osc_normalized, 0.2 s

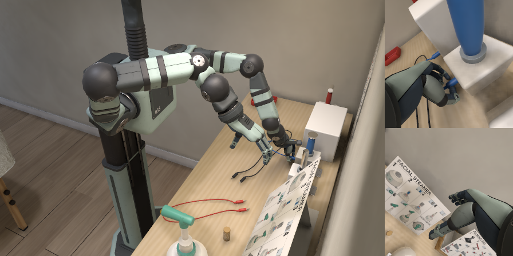R 530 -189 451, 0 0 -100, 100 0 0, 81, tips 13 -10 103, 18 89 104, 3 90 105, -11 90 102. L 564 294 33, 33 -16 -93, 0 -99 17, 12, tips 13 -21 90, 15 -54 92, 6 -37 54, -8 -35 48. Base. Camera 745 -863 1073, -39 69 -61, 88 47 -4

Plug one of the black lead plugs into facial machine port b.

[0.000, 0.000, 0.000, 0.000, 0.000, 0.000, -1.00, 0.000, 0.000, 0.000, 0.000, 0.000, 0.000, 0.000, 0.000, 0.000, 0.000, 0.000, 0.000, -0.002, 0.002, 0.006, 0.000, 0.000, 0.000, 0.63, 0.004, -0.012, 0.006, 0.000, 0.000, 0.000, 0.000, 0.001, 0.011, 0.000, 0.007, 0.019, 0.000, 0.000, 0.000]
